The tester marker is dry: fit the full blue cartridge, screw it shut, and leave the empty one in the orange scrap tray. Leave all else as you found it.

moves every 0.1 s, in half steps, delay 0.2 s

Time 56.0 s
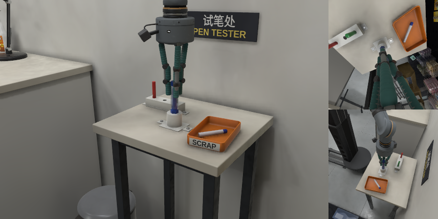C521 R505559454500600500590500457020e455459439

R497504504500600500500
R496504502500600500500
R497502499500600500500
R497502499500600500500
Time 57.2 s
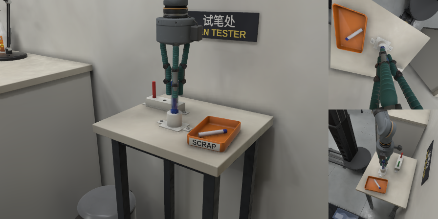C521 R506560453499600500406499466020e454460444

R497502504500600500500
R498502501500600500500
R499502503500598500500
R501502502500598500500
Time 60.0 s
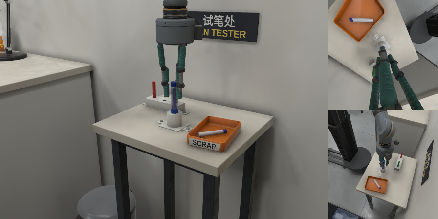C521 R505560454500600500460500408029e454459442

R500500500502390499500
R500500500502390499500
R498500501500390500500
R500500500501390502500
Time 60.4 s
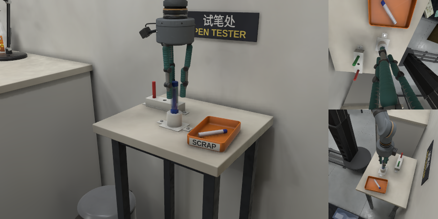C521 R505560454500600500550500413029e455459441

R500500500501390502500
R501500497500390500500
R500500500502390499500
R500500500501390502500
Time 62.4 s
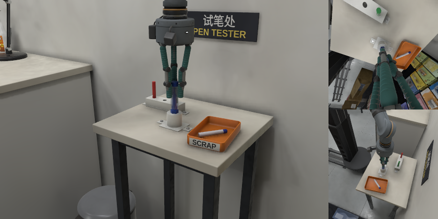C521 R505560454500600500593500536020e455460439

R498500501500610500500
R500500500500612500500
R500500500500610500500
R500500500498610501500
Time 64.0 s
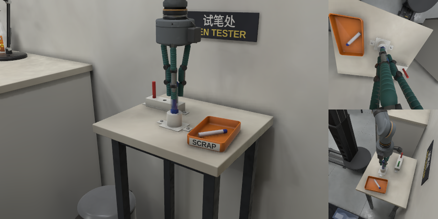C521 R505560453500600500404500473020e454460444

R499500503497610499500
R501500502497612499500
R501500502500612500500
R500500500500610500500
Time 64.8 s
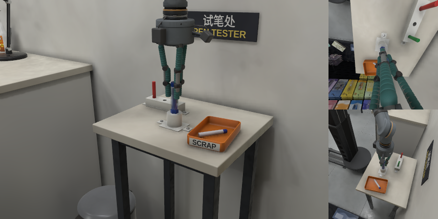C521 R505560454500600500487500599022e452464447

R499502498500412500500
R499500498502392499500
R500498500502388499500
R502498499500390500500
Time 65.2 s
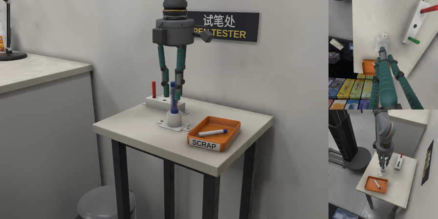C521 R505561454500600500458500591029e452463447

R500500500500390500500
R500502500503390501500
R500500500503390501500
R500500500500390500500
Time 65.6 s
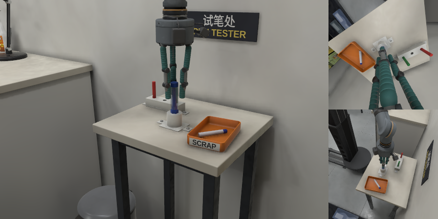C521 R505560454500600500402500519029e453461445

R500500500500390500500
R500500500503390501500
R502500499503390501500
R501500497502390499500
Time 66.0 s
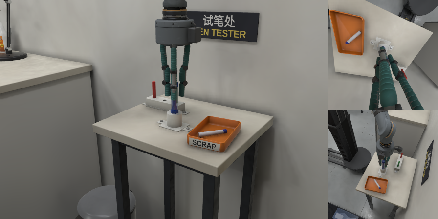C521 R505561454500600500420500440029e454460443

R500500500500390500500
R498500501500390500500
R498500501501390502500
R499500498501390502500
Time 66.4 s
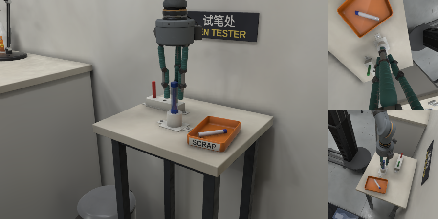C521 R506560454500600500480500402029e455459442

R502500499503390501500
R500500500503390501500
R498500501500390500500
R500500500500390500500
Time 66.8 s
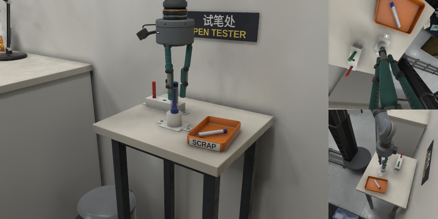C521 R505560454500600500559500419029e455459441

R500500500500390500500
R500500500501390502500
R500500500501390502500
R500500500502390499500
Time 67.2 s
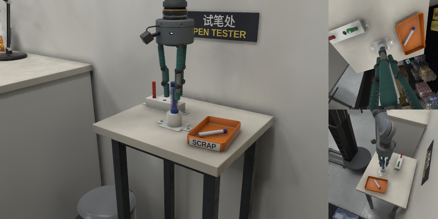C521 R505560454500600500599500489029e455460440

R500500500502390499500
R500500500500390500500
R500500500501396502483
R500500500501434502500
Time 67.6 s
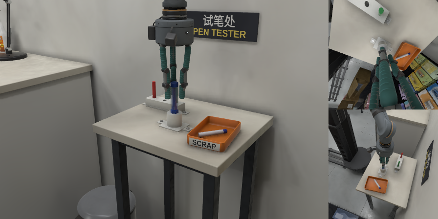C521 R505560454500600500575500566029e455460438

R502500499500476500500
hold
R500500500
hold
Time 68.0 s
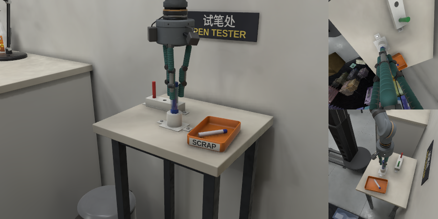C521 R505560454500600500534500594021e455461438

hold
R500500500500500500490
hold
hold
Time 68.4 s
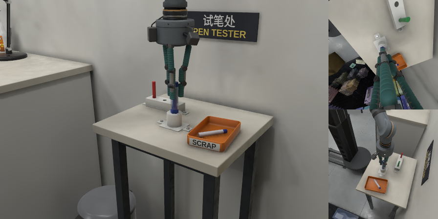C521 R505561454500600500534500594020e455461438

hold
R500500500500546500500
R500500500500592500500e497500495
R500500500500610500500
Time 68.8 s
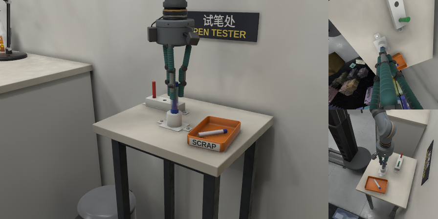C521 R505561454500600500534500594020e455461438

R500500500500612500500
R500500500500612500500
R501500502497610499500
R500500500498610501500
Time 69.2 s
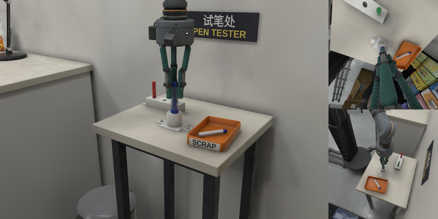C521 R505561454500600500589500545020e455461438

R500500500500610500500
R500500500500610500500
R500500500500612500500
R500500500499612498500
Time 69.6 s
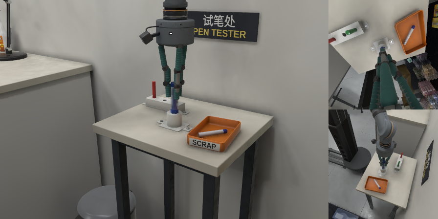C521 R505561454500600500589500455020e455460440

R500500500497610499500
R500500500498610501500
R500500500500610500500
R500500500500610500500
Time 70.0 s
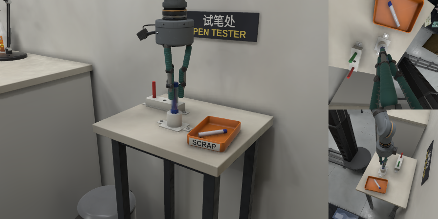C521 R505561454500600500536500407020e455459441

R498500501500610500500
R498500501499612498500
R499500503497610499500
R501500502498610501500
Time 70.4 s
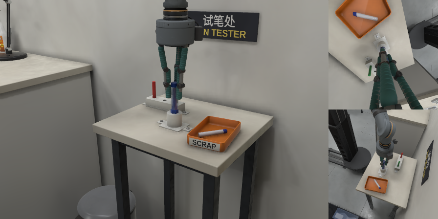C521 R505561453500600500455500411020e455460442

R500500500500610500500
R500500500500610500500
R499500503500610500500
R499500503500610500500e497502504
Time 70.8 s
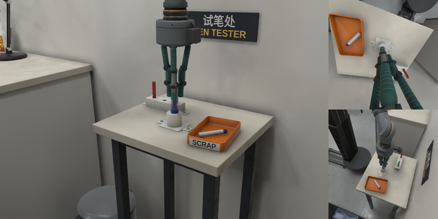C521 R505561453500600500401500483020e454461445

R499500503499610498500
R501500502500612500500
R501500502500610500500
R501500502500610500500
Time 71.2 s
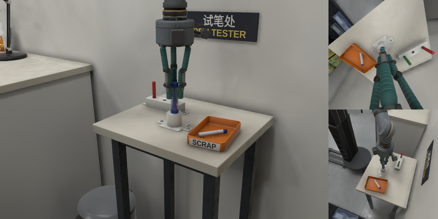C521 R505561453500600500415500553020e453461446

R499500503500602500510
R501500502500564500509
R500500500500514500500
R501502497500456500500
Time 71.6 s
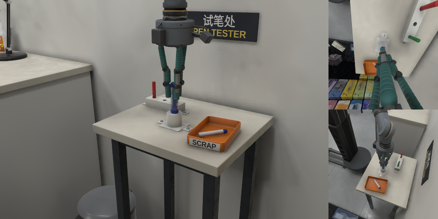C521 R505561454500600500486500599023e452464447

R501500497500410500500
R500500500500392500500
R500500500502390499500
R500500500503390501500
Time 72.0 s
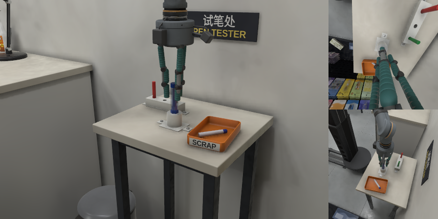C521 R505561454500600500457500590029e452463447

R500500500501390502500
R500500500500390500500
R500500500502388499500
R500500500503390501500
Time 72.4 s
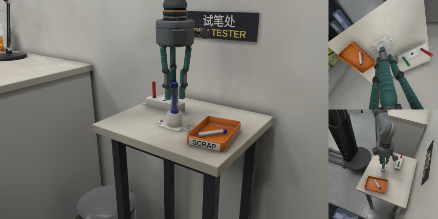C521 R505561454500600500405500530029e453462445

R502500499503390501500
R502500499500390500500
R500500500500390500500
R498498501503390501500
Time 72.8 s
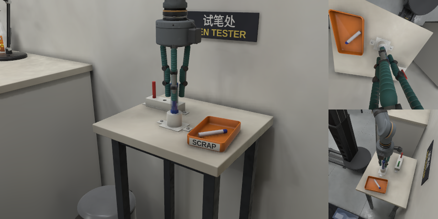C521 R505561454500600500414500449029e454460444

R499500498503390501500
R501500497500390500500
R500500500500390500500
R499500503501390502500
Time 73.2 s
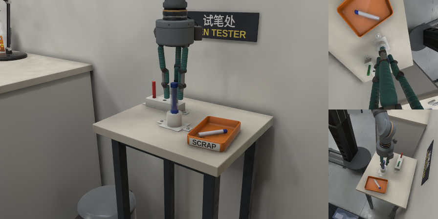C521 R505561454500600500480500402029e455460442

R500500500501390502500
R499500498503390501500
R499500498502390499500
R500500500500390500500
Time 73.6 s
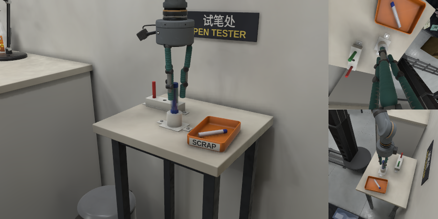C521 R505561454500600500567500426029e455460440

R501500502500390500500
R500502500501390502500
R499500498501390502500
R500500500502390499500
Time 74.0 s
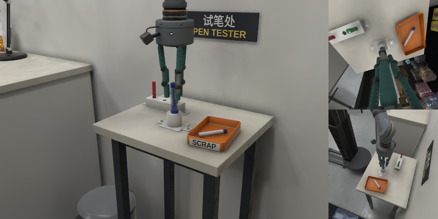C521 R505561454500600500600500500029e455460439

R501500502502390499500
R500500500500390500500
R500500500500396500483
R500500500500434500500
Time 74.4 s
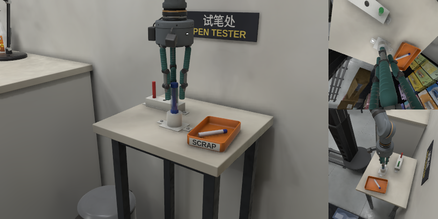C521 R505561454500600500575500566029e455460438

hold
R500500500500496500500
hold
R500500500500500500491
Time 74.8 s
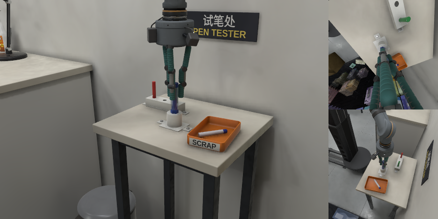C521 R505561454500600500534500594020e455461438

hold
hold
hold
R500500500500546500500e500504496
